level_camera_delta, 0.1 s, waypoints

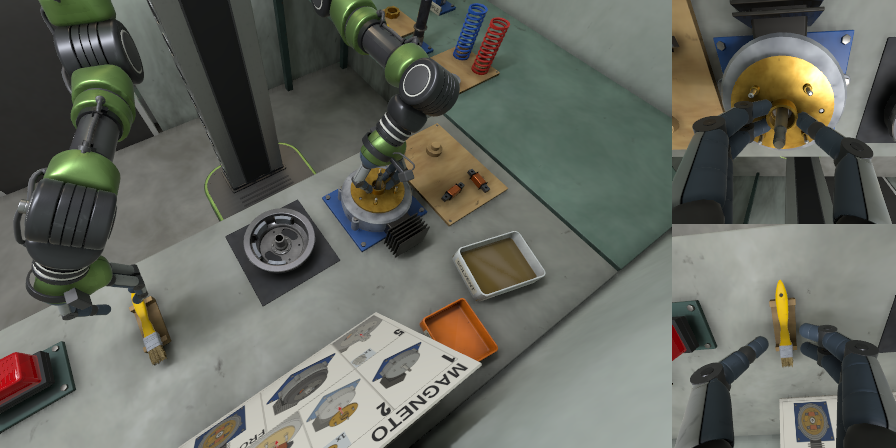R -364 562 163, -1 100 1, 83 0 55, 34, tips 0 -26 145, 12 25 146, -12 25 146. L 98 583 427, 3 100 2, -90 3 -43, 24, tips 0 21 144, 12 -21 145, -12 -21 146. Base. Camera 665, 1 87 49, 100 -1 0

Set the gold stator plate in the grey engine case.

R500500500500500500501t500500500i500500500m500500500 L500508500500500500485t500482493i500517493m500516494 B500499500
